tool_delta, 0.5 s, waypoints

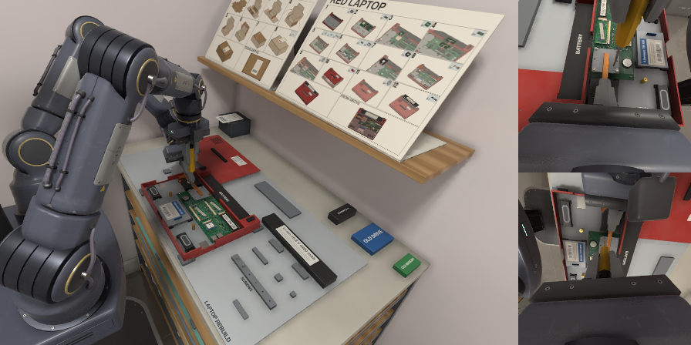R -164 465 746, 0 100 0, 68 0 73, 16. L -176 571 789, 42 70 -58, -81 0 -59, 0. Base. Camera 620, 5 55 83, 100 -10 0

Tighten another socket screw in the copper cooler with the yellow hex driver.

R502493500500500373484 L498500501500500500500 B500500500
